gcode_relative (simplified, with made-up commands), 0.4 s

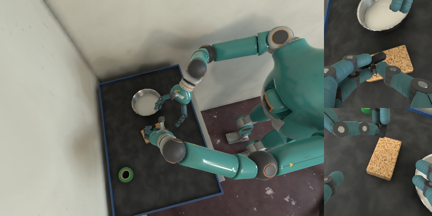R 637 -43 114, 61 36 -70, 54 -84 4, 99, tips 0 -58 146, 12 59 147, -12 57 147. L 709 10 118, 22 -61 -76, -95 5 -32, 4, tips 0 6 145, 12 -17 147, -12 -15 147. Camera 675 286 888, -2 -43 -90, -97 23 -8

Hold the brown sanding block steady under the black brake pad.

T1 G91 G1 X15.3 Y7.0 Z-22.1 A2.5 B0.1 C-15.1 S98.0
T2 G91 G1 X7.0 Y-6.7 Z-24.2 A0.4 B-0.4 C0.5 S0.0
